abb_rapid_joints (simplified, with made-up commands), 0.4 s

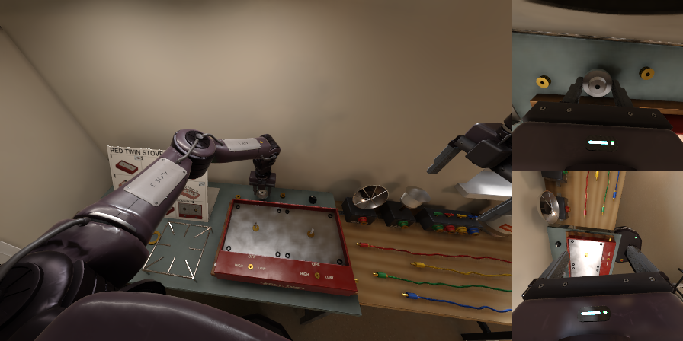R joints 155 31 -146 96 -74 49 -162, 490 -272 416, 0 0 -100, -90 -44 0, 110. L joints 84 14 -119 46 -63 16 141, 618 188 38, 0 0 -100, 24 -97 0, 54. Torso joints 780. Base. Camera 134 29 693, 66 26 -71, 36 -93 0
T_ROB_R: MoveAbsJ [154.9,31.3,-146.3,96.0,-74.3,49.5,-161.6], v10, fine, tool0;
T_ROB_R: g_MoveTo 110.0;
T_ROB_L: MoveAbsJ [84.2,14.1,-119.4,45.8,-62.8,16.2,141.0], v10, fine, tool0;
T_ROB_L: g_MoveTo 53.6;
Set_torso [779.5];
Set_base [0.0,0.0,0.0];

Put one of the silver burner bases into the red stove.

T_ROB_R: MoveAbsJ [154.7,31.6,-146.4,96.3,-74.0,49.1,-161.3], v10, fine, tool0;
T_ROB_L: MoveAbsJ [94.3,16.4,-116.6,66.6,-67.7,13.4,141.3], v300, fine, tool0;
T_ROB_L: g_MoveTo 43.0;
Set_torso [782.1];
Set_base [-0.1,0.2,0.0];
